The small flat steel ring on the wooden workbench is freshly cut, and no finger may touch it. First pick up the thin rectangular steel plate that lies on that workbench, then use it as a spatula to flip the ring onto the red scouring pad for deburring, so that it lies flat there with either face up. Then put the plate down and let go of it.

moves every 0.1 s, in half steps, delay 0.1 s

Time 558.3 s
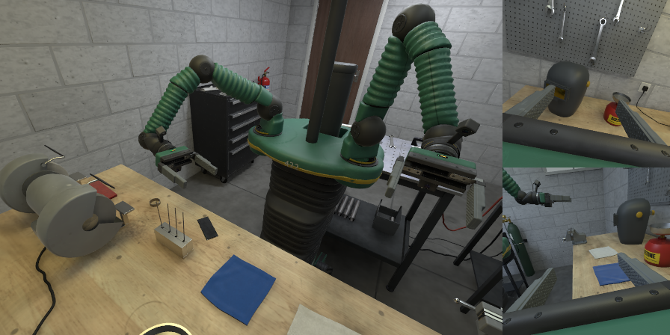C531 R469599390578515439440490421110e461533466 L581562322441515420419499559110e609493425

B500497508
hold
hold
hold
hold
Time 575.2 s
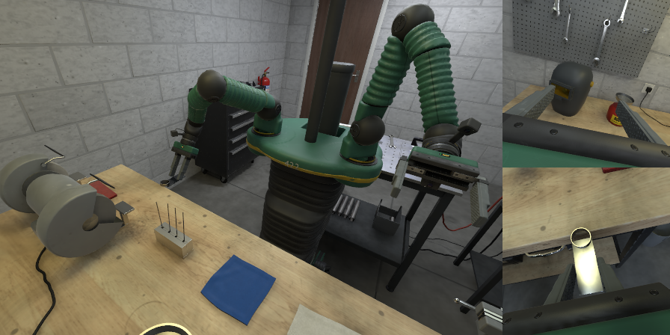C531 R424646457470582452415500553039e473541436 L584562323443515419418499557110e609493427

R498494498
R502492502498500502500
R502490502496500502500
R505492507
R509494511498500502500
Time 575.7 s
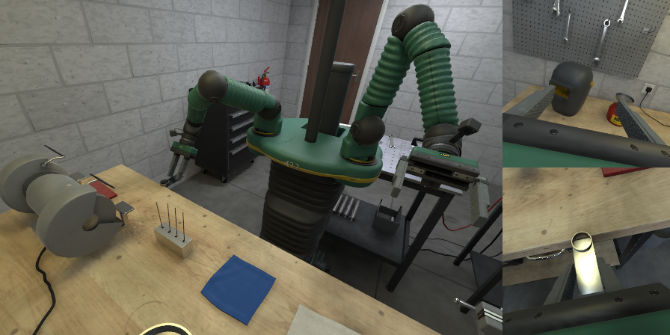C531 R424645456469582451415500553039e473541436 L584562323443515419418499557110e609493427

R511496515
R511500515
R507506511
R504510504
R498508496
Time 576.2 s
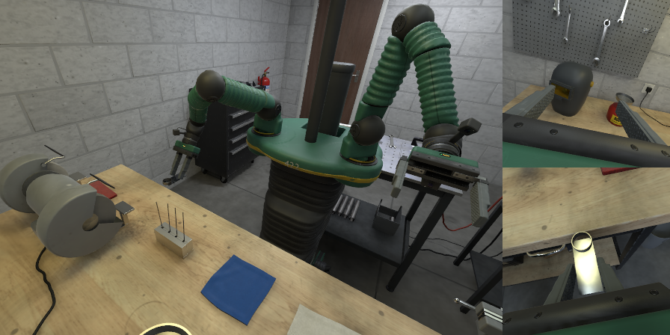C531 R426645459469581450415500553039e471541437 L584562323443515419418499557110e609493427

R495502489
R495498489
R495496489
R497496494
R498494496
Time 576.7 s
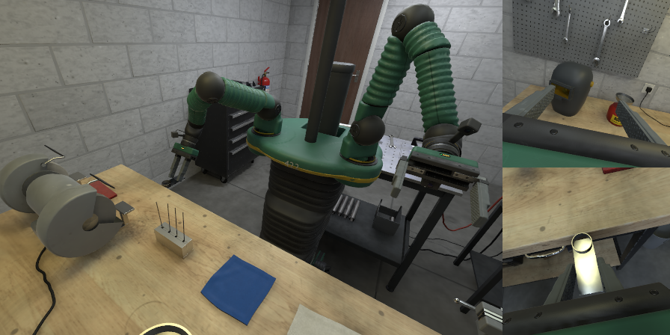C531 R424647457469581450415500553039e472542437 L584562323443515419418499557110e609493427

R500490500498500502500
R502486504
R502480504498500502500e504494500
R502476502498500502500e506492499
hold
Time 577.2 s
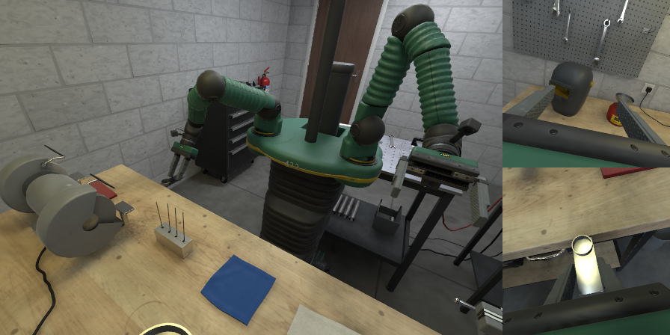C531 R424645457468580449415500553039e472541437 L584562323443515419418499557110e609493427

R502492500
R502496500
hold
hold
R493490493498504500500
R481486484498510500500
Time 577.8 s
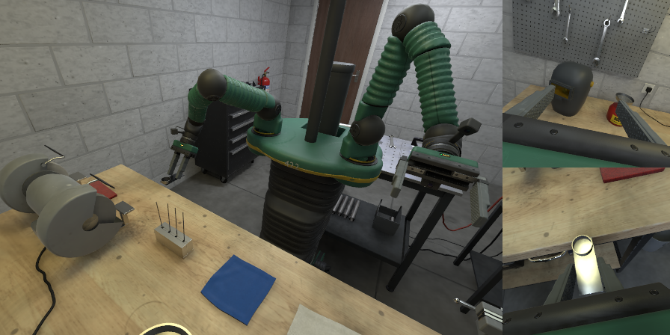C531 R424643456468580449415500553039e473540437 L584562323443515419418499557110e609493426

R472484479500512500500
R464484476500510502500
R456486476500510502500e515498489
R452488475500512500500e511502491
R448488475500512500500e507502495
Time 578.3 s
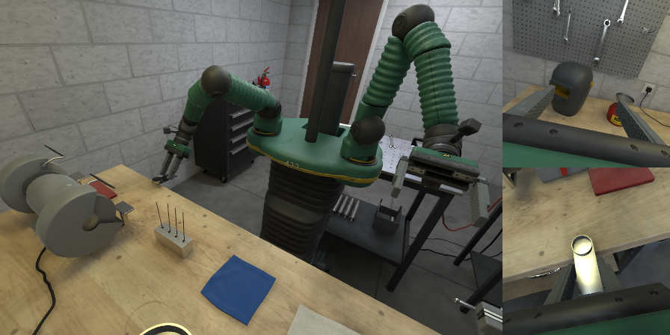C531 R416640451464580451420500560039e476537435 L584563323443515419418499557110e609493427

R446488473500510502500e505504494
R444490475500510502500e501508494
R442492474500512502500
R440492474500512502500
R440492472498512502500
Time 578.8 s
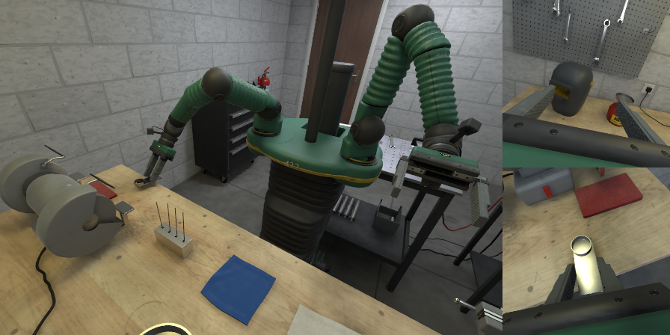C531 R401639444460580455426500567039e477539434 L584562323443515419418499557110e609493427

R442492472498510502500
R444494475500510502500e492520497
R446496477500512502500e492524495
R450496477500512502500e492520497
R454496480500512502500e490518499
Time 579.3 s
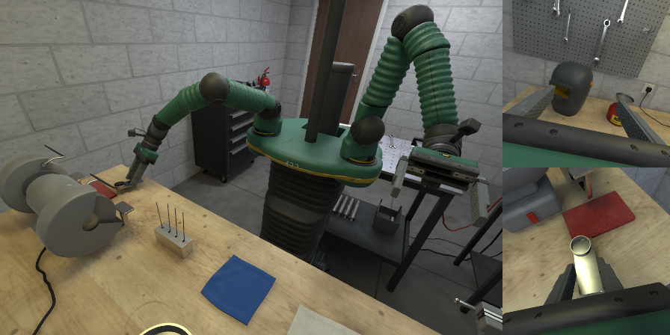C531 R386639436455579459433500574039e475543433 L584562323443515419418499557110e609493427

R458498482500512502500e490518499
R463498482500510502500e492518499
R471498485500510500500e494516499
R485498493
hold
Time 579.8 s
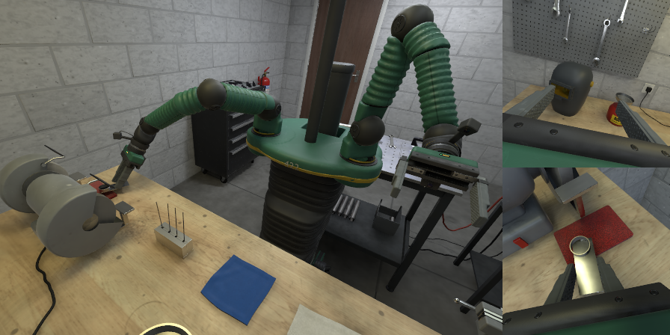C531 R375639431451580464441500580039e473547433 L584563323443515419418499557110e609493427

R502496502498500502500
hold
hold
hold
R500498502509500489500
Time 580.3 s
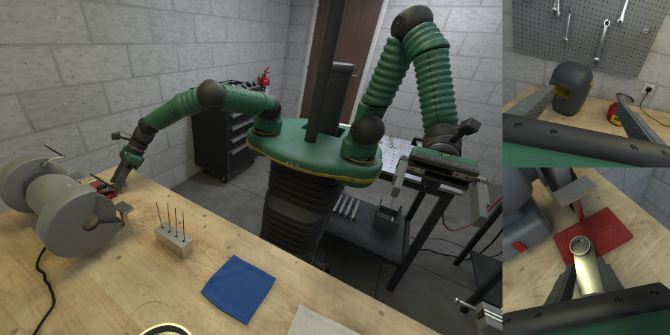C531 R374639431451579464441501581039e472547433 L584562323443515419418499557110e609493427

R498498502518500476500
R494494503525500468500
R494488501525500468500
R494482499523500468500
R498482500521500470500
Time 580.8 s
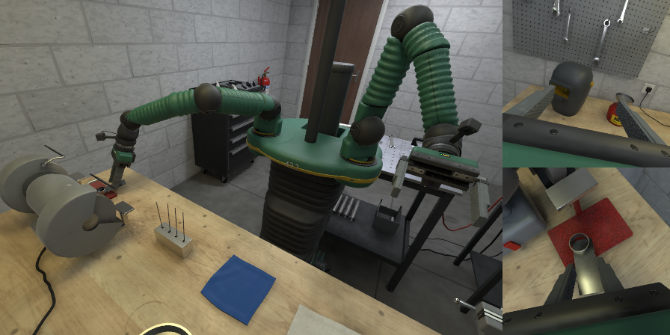C531 R373639431468592477441500581039e468552436 L584562323443515419418499557110e609493427

R505486507514500481500
R513492509
R525494516
R538492520500500502500e527480470
R551490517493500509500
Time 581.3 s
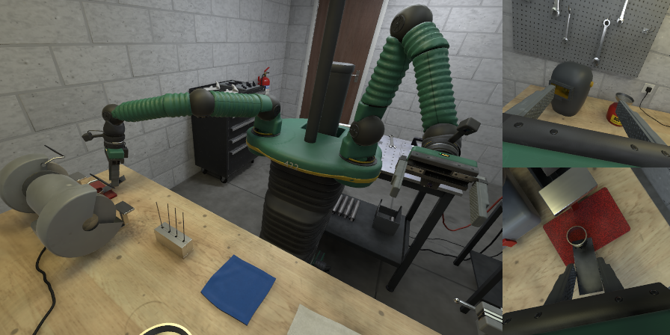C531 R374637433482597487441500581039e464555440 L583562323443515419418499557110e609493427

R563488510488502517500
R575492489486502521500
R579498467486500519500e580448459
R573506451486500519500e576466463
R564516442486502521500
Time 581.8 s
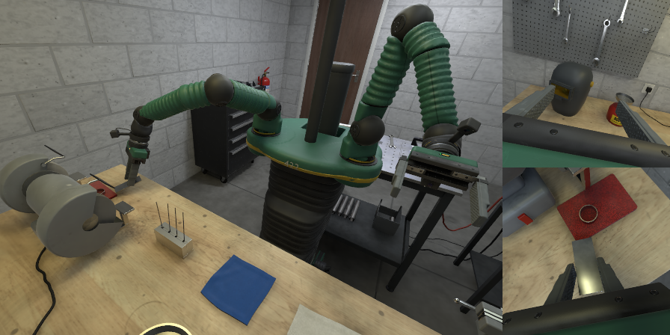C531 R390636432468592477442500581039e481541429 L584562323443515419418499557110e609493427

R550528442486502521500
R536534455486500519500
R520530476491500511500
R507520493
R500510500500500500471
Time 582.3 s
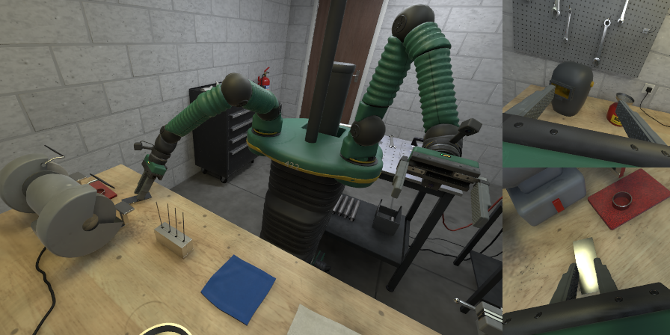C531 R401643419453582468443500582029e493540423 L584563323443515419418499557110e609493427

R500504502500500500500
R498498502
R498498502
hold
hold
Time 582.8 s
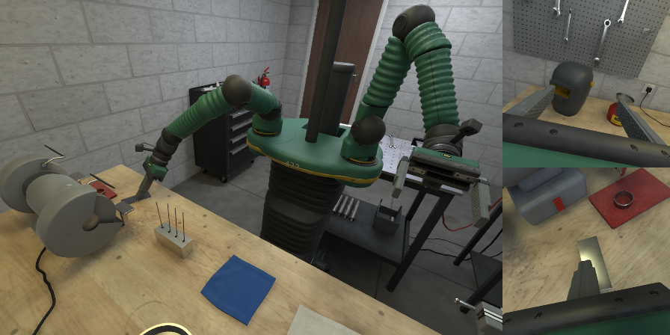C531 R401644419453582467443500582000e493541422 L584563323443515419418499557110e609493427

hold
R498492504500500500540
R495486508500500500540
R493486515498496500540
R490490519498492500540
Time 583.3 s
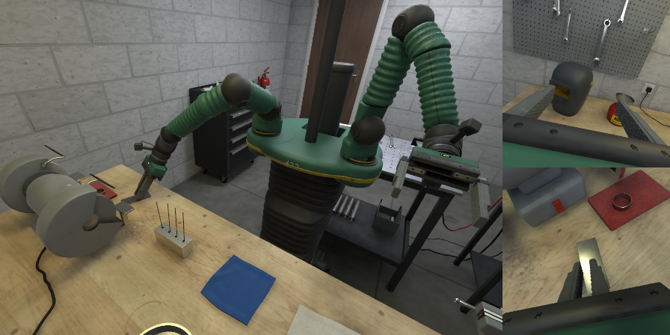C531 R401642420453582467442500582022e493540423 L584563323443515419418499557110e609493427

R491498515500492500529
R495508506500496500500
R500514500
R502516500
R502510502
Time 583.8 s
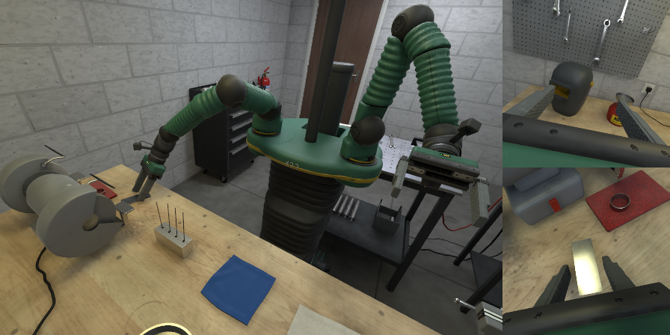C531 R399644422455582465439500579058e489541424 L584563323443515419418499557110e609493427

hold
hold
hold
R502504502500500498460
R502502502500500498460
R502502502500500498460
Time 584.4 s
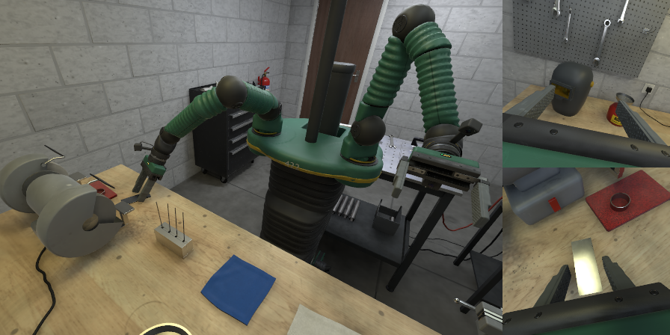C531 R399644422454582465439500579055e489542424 L584563323443515419418499557110e609493427

R502502498500500500460
hold
hold
hold
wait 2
R502490498
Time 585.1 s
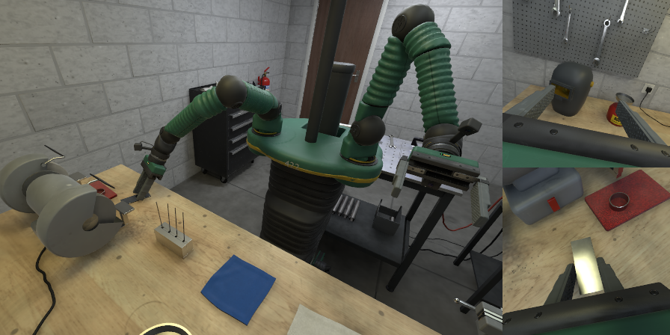C531 R399644422454582465439500580039e489542424 L584562323443515419418499557110e609493427

R504478496
R507476495500504500500e518488496
R511486493500508500500
R509500491500508500500
R507510491
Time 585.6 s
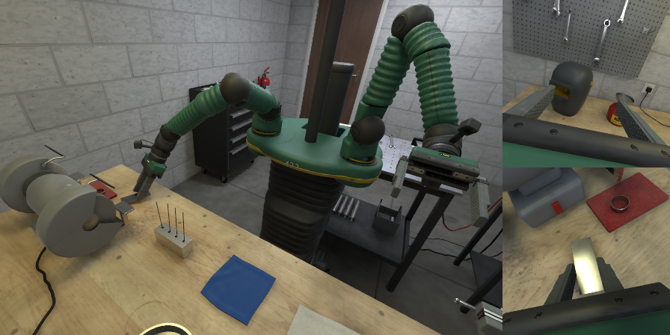C531 R400642420453582467442500581039e492540423 L584562323443515419418499557110e609493427

R502512496
R502510500
R502506502
hold
hold
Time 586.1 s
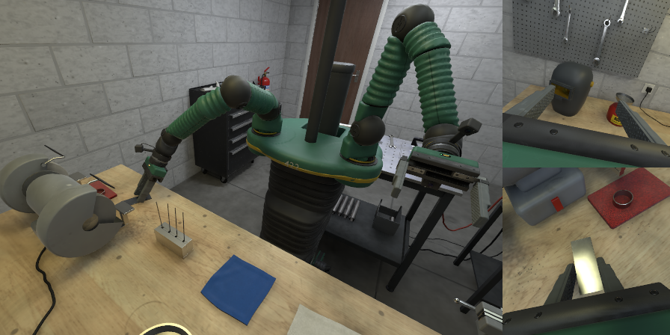C531 R401644419453582467443500582039e492541422 L584562323443515419418499557110e609493427

hold
R500500502500500500523
hold
hold
hold
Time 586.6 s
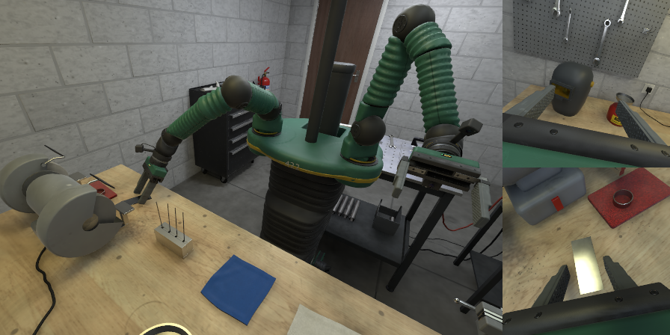C531 R401644419453582468443500582062e492541422 L584563323443515419418499557110e609493427

hold
R500500502
R500494502
R505468507
R511436511
R524414518e534434521
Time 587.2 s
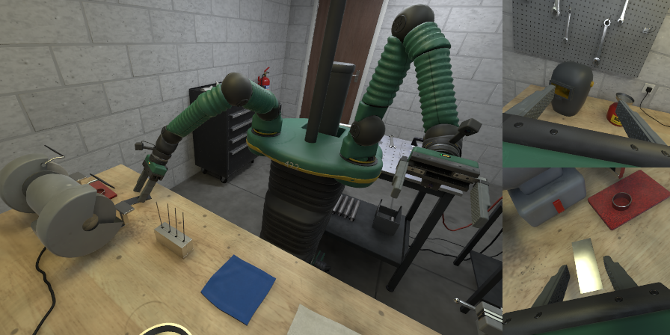C531 R401641420453582467443500582062e493539423 L584563322443515419418499557110e609493427

R534408523e544430524
R540414528e546432528
R538430526e541440532
R524458518e524464522
Re507488509
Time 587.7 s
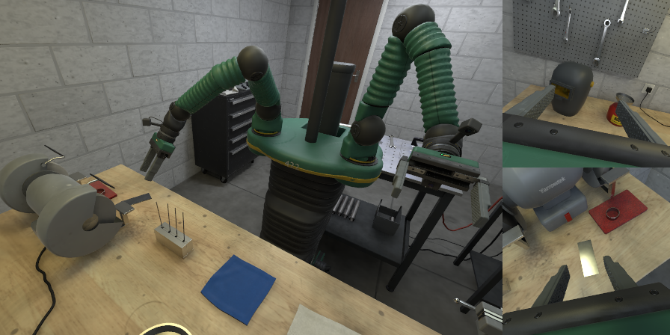C531 R410621426452582467443500582062e504522430 L584563323443515419418499557110e609493427

hold
hold
hold
hold
R502496504
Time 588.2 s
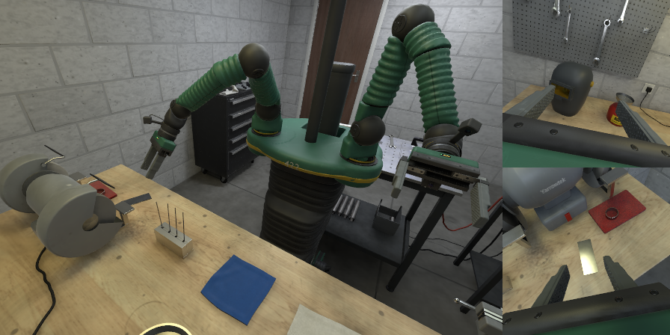C531 R410620426453582467443500582062e505520431 L584563323443515419418499557110e609493427

R500496504
hold
hold
hold
hold
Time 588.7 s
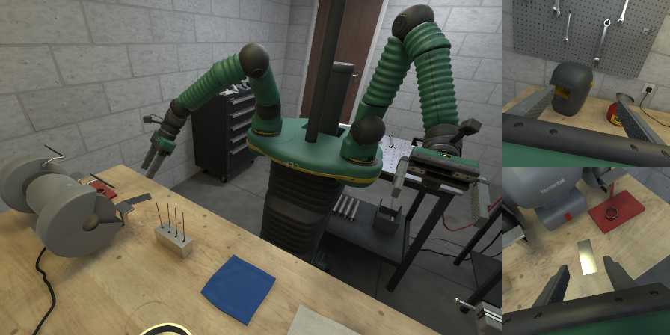C531 R410620426453582467443500582062e505520431 L584563323443515419418499557110e609493427

hold
hold
hold
hold
hold
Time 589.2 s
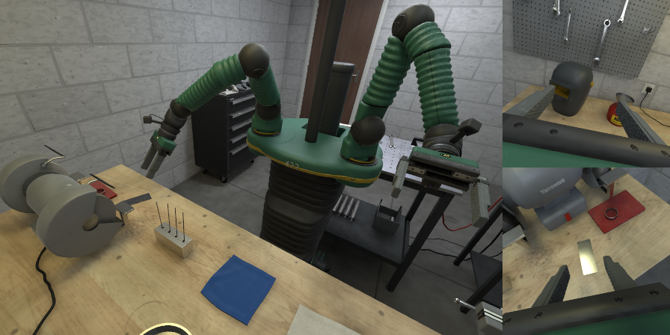C531 R410620426453582467443500582062e505520431 L584563323443515419418499557110e609493427

done
